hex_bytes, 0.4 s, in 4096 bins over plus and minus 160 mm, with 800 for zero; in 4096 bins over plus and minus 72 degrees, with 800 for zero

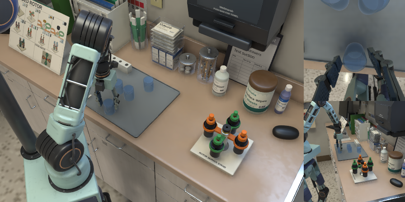R -222 1017 887, -1 100 -1, 96 1 -26, 63. Base. Camera 1077, -2 75 66, 100 3 0

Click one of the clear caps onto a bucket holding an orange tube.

8008008008007FF7F1B51800800800
